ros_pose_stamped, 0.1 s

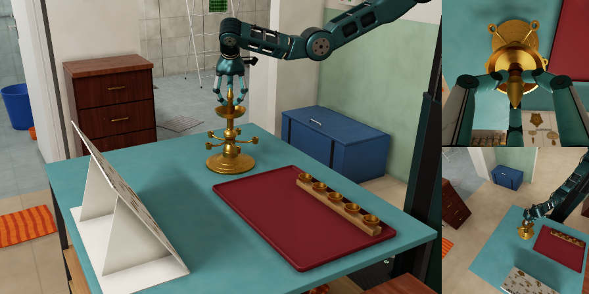R 633 -49 229, 0 0 -100, 11 99 0, 21, tips 0 -20 152, 16 9 151, -16 9 152. Base. Camera 809 1338 677, -9 -91 -40, -99 11 -1
pose: {position: {x: 0.6334, y: -0.0489, z: 0.2288}, orientation: {x: 0.057, y: 0.998, z: 0.001, w: 0.002}}
gripper: {position: 0.0211}
thumb: {thumb_x: 0.0000, thumb_y: -0.0195, thumb_z: 0.1520}
index: {index_x: 0.0161, index_y: 0.0093, index_z: 0.1512}
middle: {middle_x: -0.0160, middle_y: 0.0092, middle_z: 0.1515}
base: {forward: 0.0000, left: 0.0000, turn_left: 0.000}

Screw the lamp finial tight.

pose: {position: {x: 0.6335, y: -0.0490, z: 0.2297}, orientation: {x: 0.196, y: 0.981, z: 0.001, w: 0.002}}
gripper: {position: 0.0068}
thumb: {thumb_x: 0.0000, thumb_y: -0.0165, thumb_z: 0.1510}
index: {index_x: 0.0131, index_y: 0.0073, index_z: 0.1503}
middle: {middle_x: -0.0130, middle_y: 0.0072, middle_z: 0.1505}
